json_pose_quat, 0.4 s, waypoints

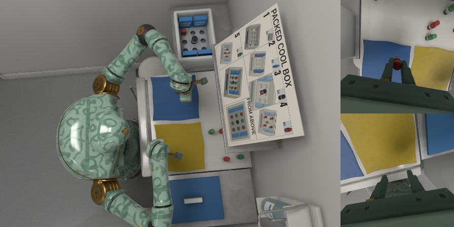R 377 -89 152, 0 0 -100, 0 -100 0, 50. L 533 173 191, 26 -2 -97, -7 -100 0, 20. Base. Camera 423 -138 1277, 1 21 -98, 100 -5 0
{"right": {"position": [0.377, -0.089, 0.152], "rotation": [0.000, 1.000, 0.000, -0.002], "gripper": 0.050}, "left": {"position": [0.533, 0.173, 0.191], "rotation": [0.003, 0.991, -0.036, 0.130], "gripper": 0.020}, "base": [0.000, 0.000, 0.000]}

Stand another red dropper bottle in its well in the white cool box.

{"right": {"rotation": [0.000, 1.000, 0.000, -0.001]}, "left": {"position": [0.531, 0.324, 0.223], "rotation": [-0.006, 0.991, 0.018, 0.130], "gripper": 0.000}}
